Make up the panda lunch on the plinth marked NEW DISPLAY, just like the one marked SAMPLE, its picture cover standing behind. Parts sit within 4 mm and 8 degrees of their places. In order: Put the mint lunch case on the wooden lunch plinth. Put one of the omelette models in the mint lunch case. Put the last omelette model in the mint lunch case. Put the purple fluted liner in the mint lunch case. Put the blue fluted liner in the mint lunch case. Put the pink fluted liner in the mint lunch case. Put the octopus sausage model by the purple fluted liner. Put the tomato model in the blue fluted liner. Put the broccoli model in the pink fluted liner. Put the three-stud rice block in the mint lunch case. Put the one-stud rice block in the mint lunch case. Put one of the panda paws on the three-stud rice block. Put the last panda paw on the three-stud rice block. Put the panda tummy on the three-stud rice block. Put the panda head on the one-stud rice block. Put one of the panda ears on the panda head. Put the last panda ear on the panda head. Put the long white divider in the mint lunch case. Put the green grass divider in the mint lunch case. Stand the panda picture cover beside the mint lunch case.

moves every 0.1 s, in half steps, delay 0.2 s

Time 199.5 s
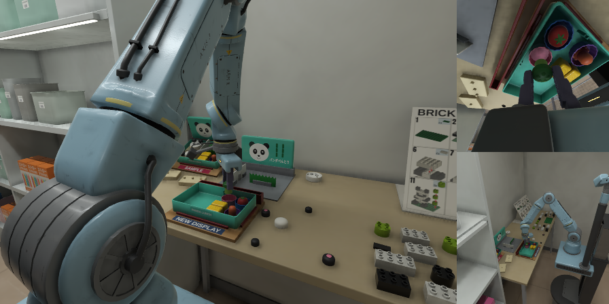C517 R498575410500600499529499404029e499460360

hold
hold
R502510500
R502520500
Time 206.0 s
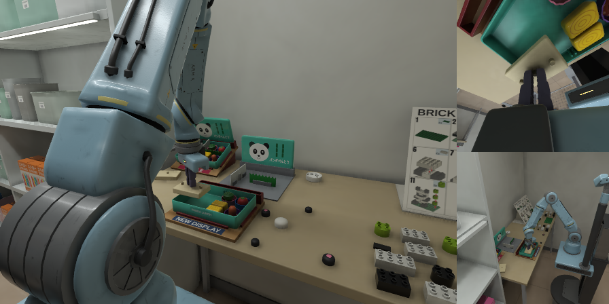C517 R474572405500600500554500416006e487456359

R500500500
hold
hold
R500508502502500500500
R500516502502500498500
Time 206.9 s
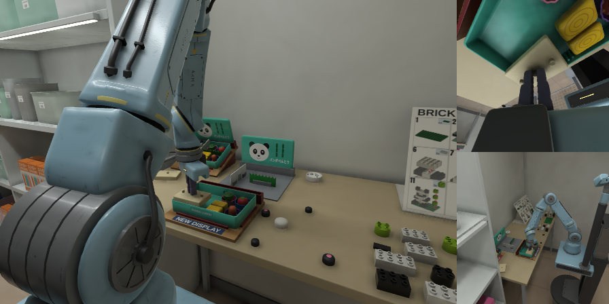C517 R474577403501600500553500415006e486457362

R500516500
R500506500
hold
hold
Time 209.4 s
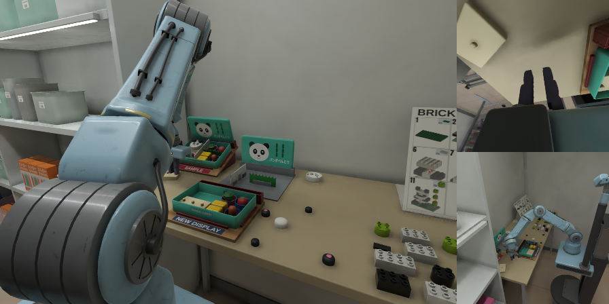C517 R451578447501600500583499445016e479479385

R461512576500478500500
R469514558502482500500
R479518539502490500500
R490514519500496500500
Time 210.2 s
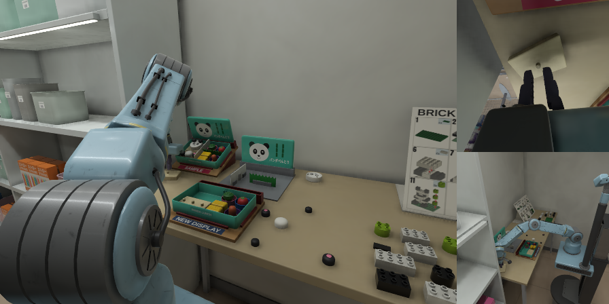C517 R440583468501600499593499464016e466502398

hold
R502508500
R504516499
R506518499
R506514497
R504508498
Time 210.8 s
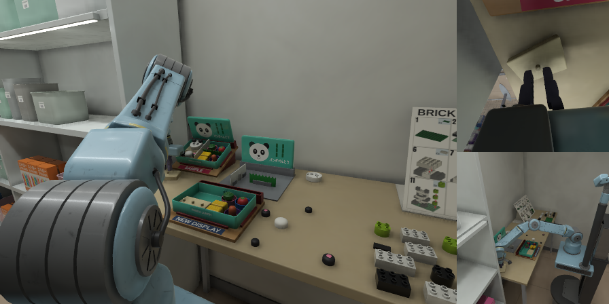C517 R440585468501600500593499464016e466502398

hold
R500502500
R500502500500500502484
hold
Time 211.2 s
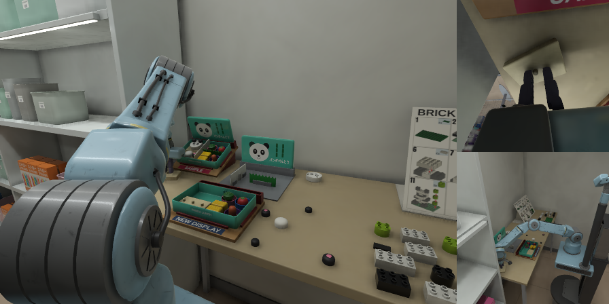C517 R441586468501600500593499464016e467503399

hold
hold
hold
hold
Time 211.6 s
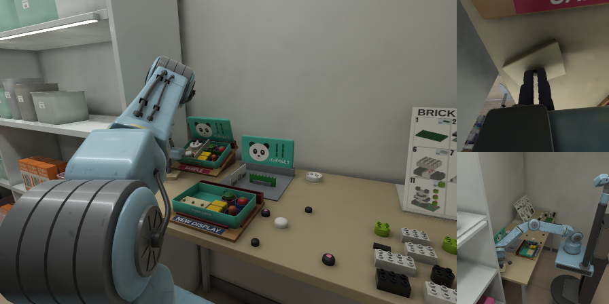C517 R441587468500600500593500464007e467503399

R500490500
R500472498
R512458482500504500500
R535458457500510500500e540434469
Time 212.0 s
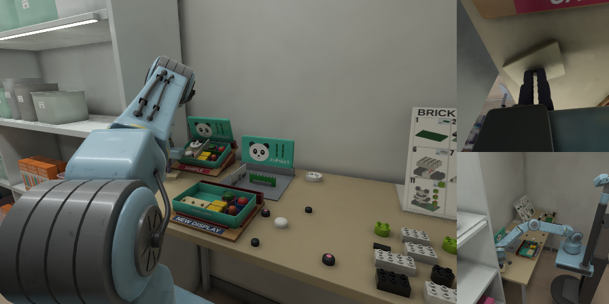C517 R441586468500600500593500464007e467503398

R554464435500514500500e557422458
R562472421500516500500e558420452
R562478419500516500500e550426449
R564482419498518500500e546432448
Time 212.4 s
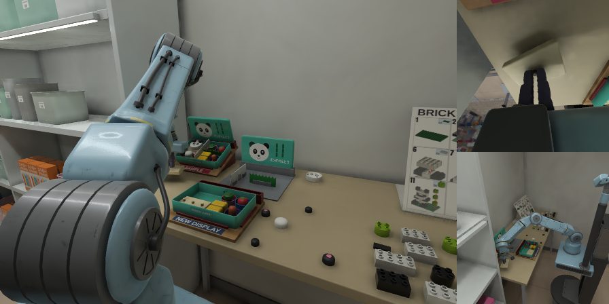C517 R448578460500600500591500458007e475490392

R566482417498518500500e543436444
R566482417500518498500e541440440
R566482419500518498500e535444439
R566482419498518500500
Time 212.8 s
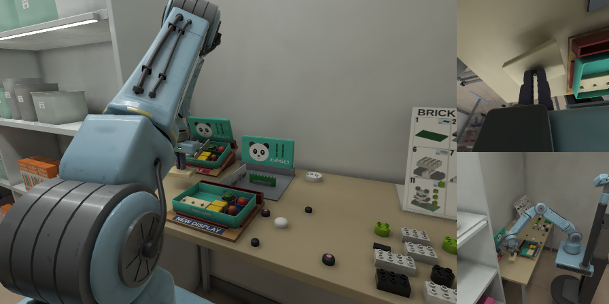C517 R461573442500600500584500446007e485474380

R562488421498516500500
R555498428500514500500
R541510446500512500500
R524522471
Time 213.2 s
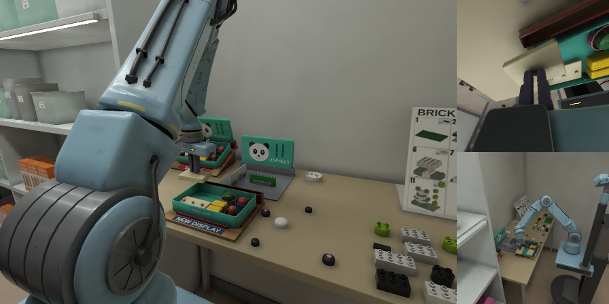C517 R475570424500600500577500436007e492463367

R511524489
hold
R500502500
hold
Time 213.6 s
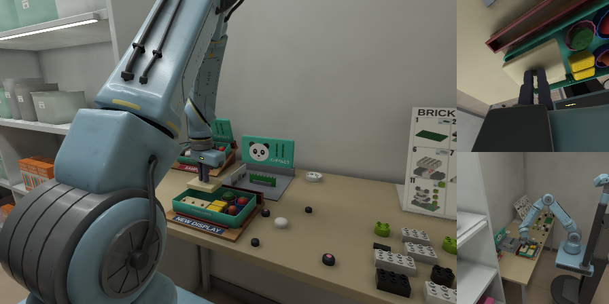C517 R481574416500600500573500432007e494461364

hold
R500506502498500500500
R500516502496500501500
R500526502
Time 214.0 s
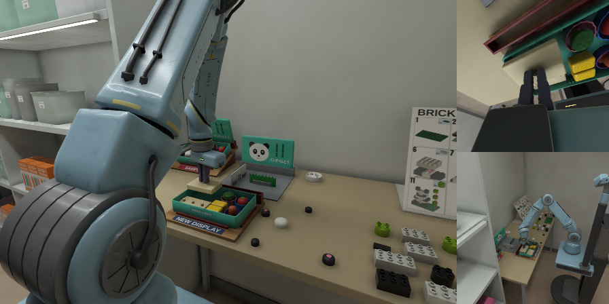C517 R481574416500600500573500432007e494462364

R498532500
R498534500
R500530500
R500518500
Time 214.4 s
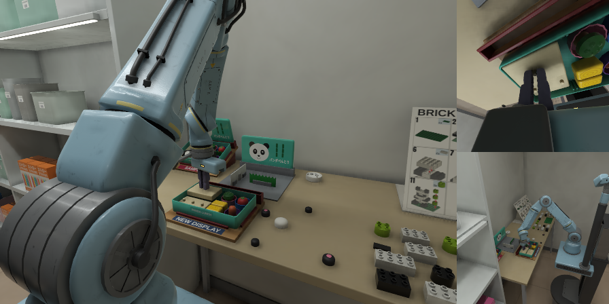C517 R481580416500600498573499432007e495465368

hold
hold
R500502500500502500510
R500502500500502500506
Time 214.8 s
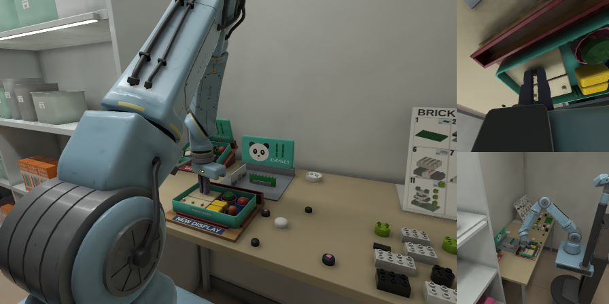C517 R481583416500600498573499432007e494467371

R502500500500500500500
hold
R500498500
R498496502
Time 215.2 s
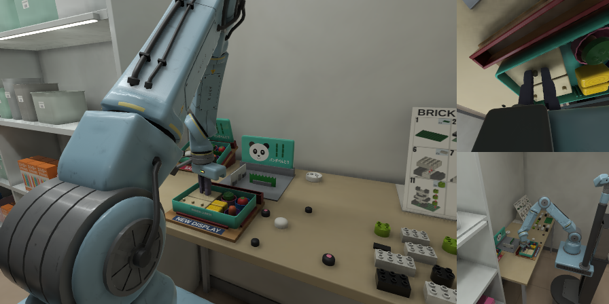C517 R481583416500600498573499432013e494467371

R498484502
R498468500
R511458489500496500500e512476468
R532462468500492500500e524470455
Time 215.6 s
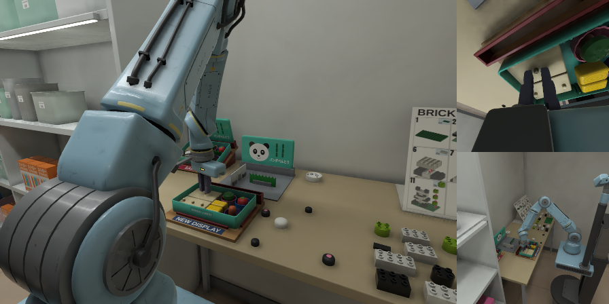C517 R481581417500600498573499431013e494466370

R554474447500484500519e534470447
R566492433500478500500
R573506426500474502500
R577510424500472500500
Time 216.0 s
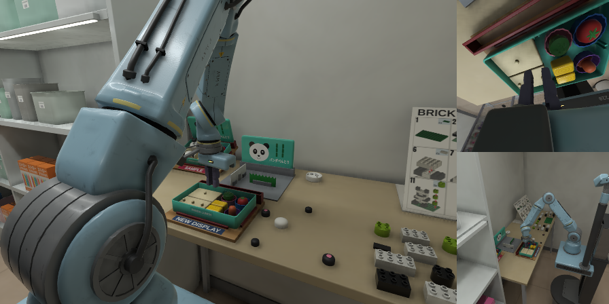C517 R489574408500600498579499438017e498460361

R579512421500472500500
R579512421500472500500
R579512421500474500500
R579512421500474500500e549498439
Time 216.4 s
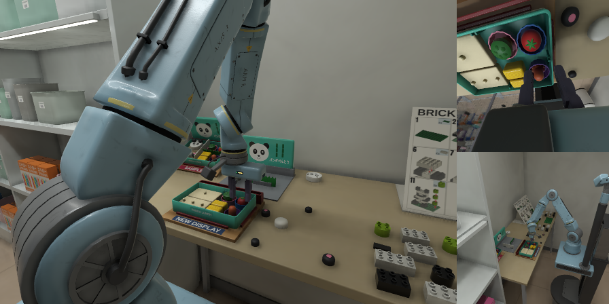C517 R505576392500600499590500456032e508457350

R577510424502472500500e548502437
R577512424500472500500e546502436
R579512421500472500500
R579512421500472500500
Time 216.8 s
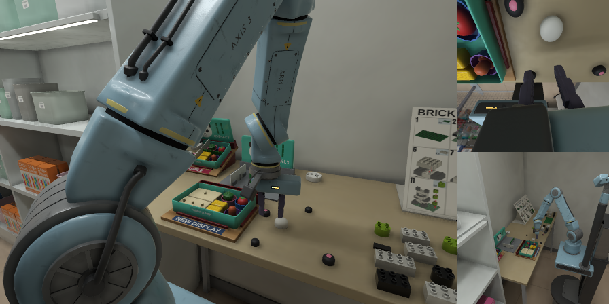C517 R522579375499600500597500475032e518457337

R573512426500474498500
R566514433500476498500
R554518447500482500500
R536520463500488500500
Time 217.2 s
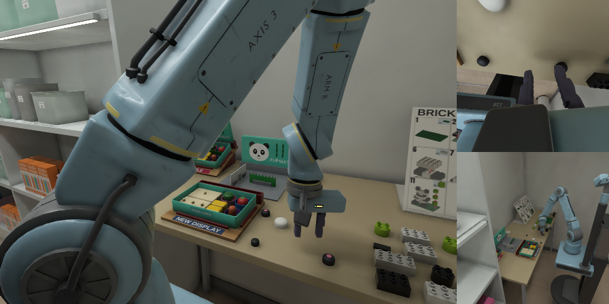C517 R538581359500600499600500495032e527459323

R518516484
R505508495500498500500
hold
hold
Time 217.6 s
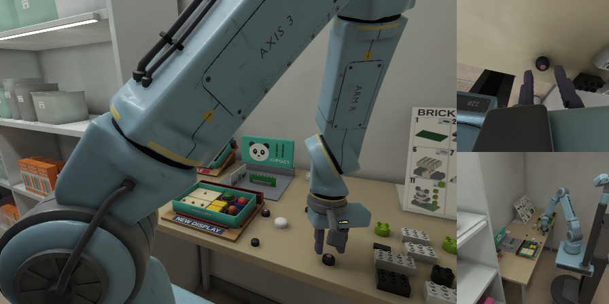C517 R544585352499600500600501503032e532462317

hold
R502512500
R502526500
R504528501
R504520501
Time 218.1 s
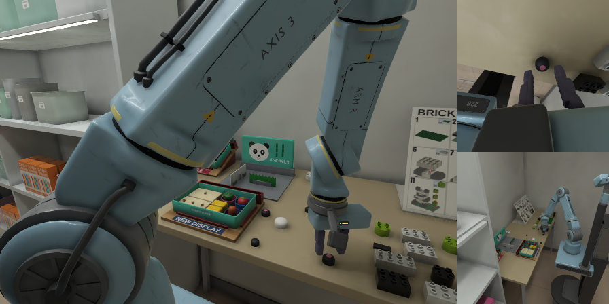C517 R545586352499600500600501503032e533462317

hold
hold
hold
R500500500500500498485
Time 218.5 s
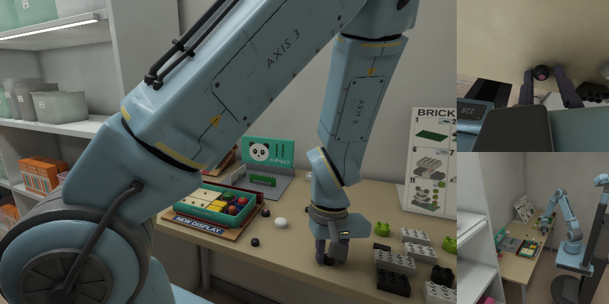C517 R545591352499600500600501503032e536465320

R500502500
hold
hold
hold
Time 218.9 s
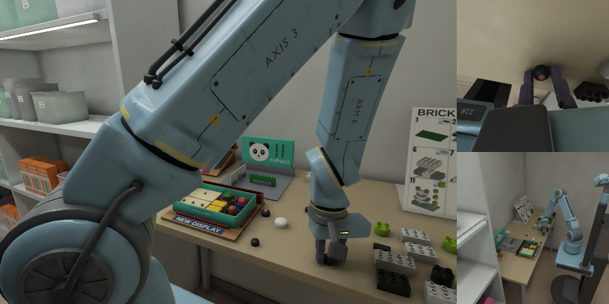C517 R545591352500600500600500503023e535465321

R500500500500500500492
hold
hold
R500482500
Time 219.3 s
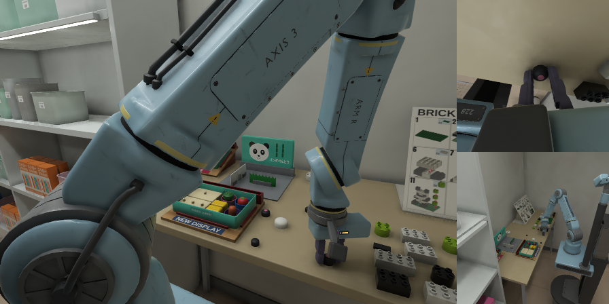C517 R545591352500600500600500503023e535465321

R496462502500498502500
R474452515502492502500e474472473
R450452533500484500500e465468494
R427462548500474500500
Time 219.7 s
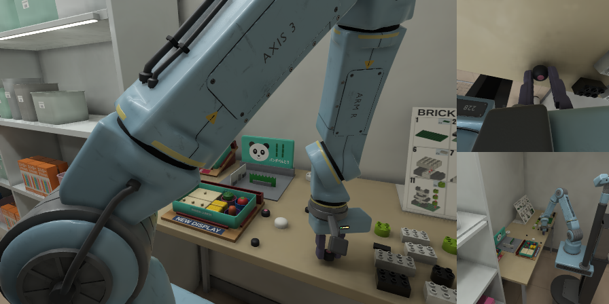C517 R545586352500600500600500504023e533463318

R416476553500468500500
R412486556500466500500
R409488558500466500500
R411488560500466500500
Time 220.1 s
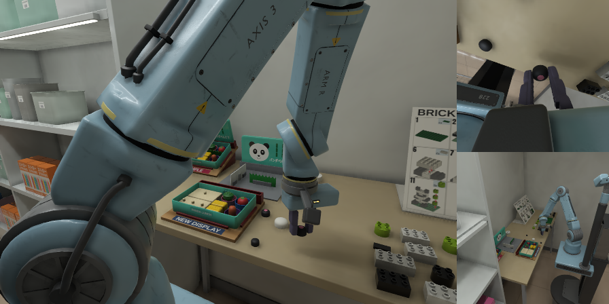C517 R531579361500600500598500521023e525457321

R411488558500466500500
R411488558500466500500
R411488558500466500500e478504545
R411488558500468502500
